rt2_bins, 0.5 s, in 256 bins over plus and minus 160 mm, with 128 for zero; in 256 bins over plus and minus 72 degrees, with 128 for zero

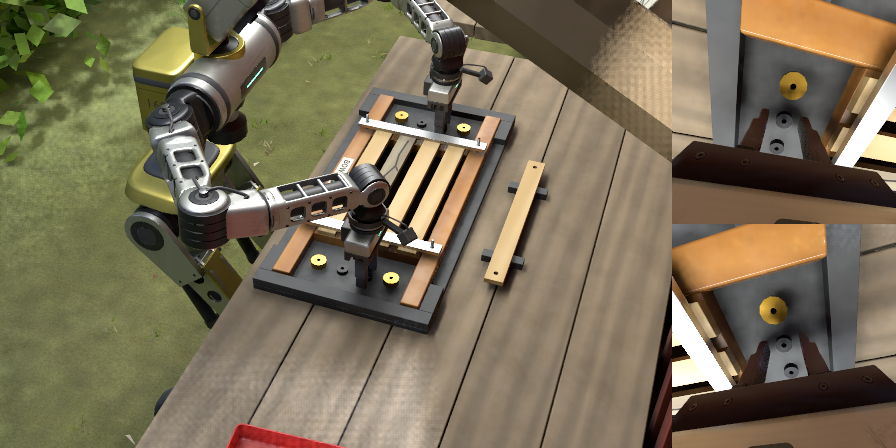R 445 -259 876, 0 0 -100, -1 -100 0, 42. L 446 245 876, 0 0 -100, 0 -100 0, 42. Base. Camera 864 -1477 2130, -27 70 -66, 93 36 -1

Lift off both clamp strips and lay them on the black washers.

0 120 156 165 128 128 128 158 120 101 165 128 128 128 158 128 128 128
